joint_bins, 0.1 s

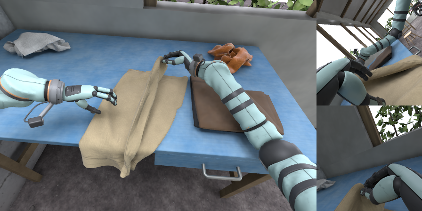R joints 55 35 -16 81 80 -39 60, 718 -121 905, 23 92 -31, 97 -21 9, 0, tips 17 37 103, 18 48 106, 8 47 105. L joints 86 71 -79 101 -27 39 85, 533 90 880, 5 -52 -85, -9 85 -53, 51, tips 12 -8 105, 18 -71 106, 3 -71 105. Torso joints 139. Base. Head -9 34. Camera 222 -12 1241, 63 -12 -77, -14 -99 4

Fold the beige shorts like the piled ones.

128 128 128 128 128 128 128 0 128 128 128 128 128 128 128 128 128 126 125 130 123 129 131 124 173 128 128 128 128 128 128 128 128 128 128 128 128 128 128 128
